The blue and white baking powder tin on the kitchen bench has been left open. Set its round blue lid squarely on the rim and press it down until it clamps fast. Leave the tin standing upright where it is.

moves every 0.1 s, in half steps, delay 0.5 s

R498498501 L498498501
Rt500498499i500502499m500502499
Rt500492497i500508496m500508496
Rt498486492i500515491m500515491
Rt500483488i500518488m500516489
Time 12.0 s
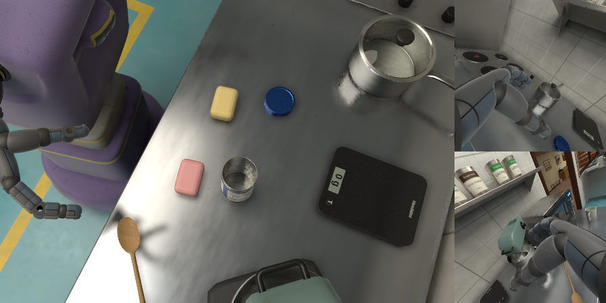C572 R456624282593537500498504400083t517489604i526592607m507592607e361637265 L512662421549542423416499446082t517511604i526408607m507408607e474690502

Rt499487490i500514489
Rt499493493m500508493
Rt499497496
hold
Rt502499498
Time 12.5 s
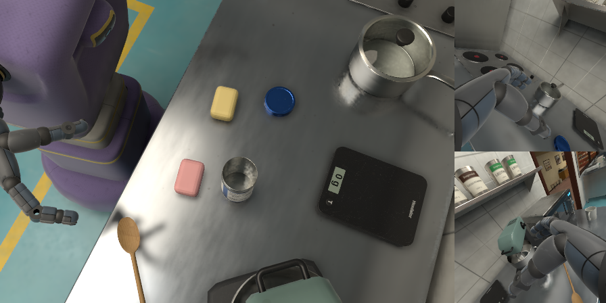C572 R457624282593537500498504400083t516480600i526602601m507602601e361637265 L513662421548542423416499446082t517511604i526408607m507408607e474690502

hold
R496500497
R497504490503500501500
R497508481504502500500
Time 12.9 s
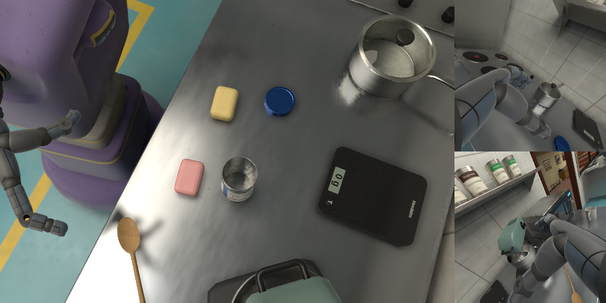C572 R457624282593537500498504400083t515470591i526613592m507613592e361637265 L513662421548542423416499446082t517511604i526408607m507408607e474690502

R497512474506502499500e500524491
R500518470509502500500
R503524469510500501500
R509532467511500503500e516546480
R515538469512498505500e517548481
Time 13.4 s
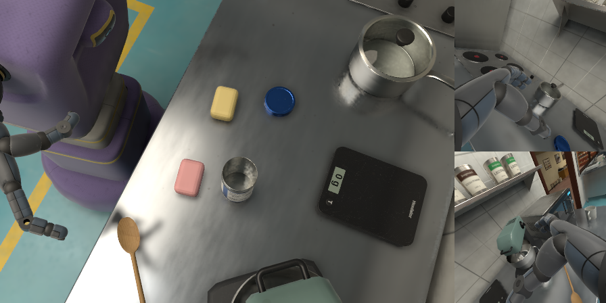C572 R456625281593538500498505400083t517469590i526613592m507613592e361638264 L513662421548542423416499446082t517511604i526408607m507408607e474690502

R518542474512496505500e525550484
R526548481510492506500e536558483
R535550490508490507500e545558482
R542552502508488510500e552556487
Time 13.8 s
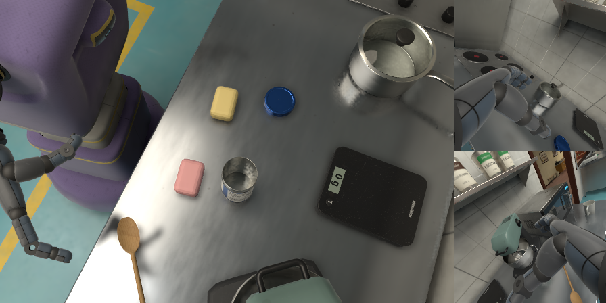C572 R457630274592538502498512401083t517469590i526613592m507613592e363646261 L512662421548542423416499446082t517511604i526408607m507408607e474690502

R549552514506484511500e564552488
R557550528503480510500e571552493
R563546543499478510500e584542499
R566540557497476511500e589534504
